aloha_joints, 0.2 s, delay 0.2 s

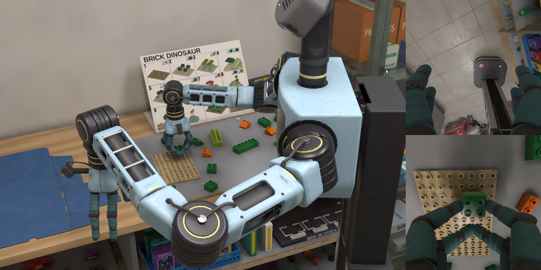R joints 13 48 -7 89 -132 98 -18, 441 -441 54, -2 -1 -100, -93 -37 3, 24, tips 19 -19 130, 19 21 131, -19 4 125, -19 -5 125. L joints 78 47 -60 97 -96 112 -42, 489 228 297, 0 0 -100, 0 -100 0, 112, tips 19 66 131, 19 -66 131, -19 -66 131, -19 66 131. Torso joints 806. Base. Camera 184 1136 1012, 9 -87 -49, -100 -9 -4
[1.367, 0.813, -1.047, 1.699, -1.670, 1.958, -0.741, 1.00, 0.019, 0.066, 0.131, 0.019, -0.066, 0.131, -0.019, -0.066, 0.131, -0.019, 0.066, 0.131, 0.223, 0.840, -0.126, 1.547, -2.297, 1.706, -0.312, 0.22, 0.019, -0.019, 0.130, 0.019, 0.021, 0.131, -0.019, 0.004, 0.125, -0.019, -0.005, 0.125, 0.806, 0.000, 0.000, 0.000]

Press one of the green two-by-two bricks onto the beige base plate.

[1.367, 0.814, -1.046, 1.700, -1.670, 1.958, -0.741, 1.00, 0.019, 0.066, 0.131, 0.019, -0.066, 0.131, -0.019, -0.066, 0.131, -0.019, 0.066, 0.131, 0.186, 0.846, -0.123, 1.573, -2.304, 1.688, -0.304, 0.09, 0.019, 0.012, 0.114, 0.019, -0.026, 0.097, -0.019, -0.023, 0.104, -0.019, 0.022, 0.104, 0.806, 0.000, 0.000, 0.000]
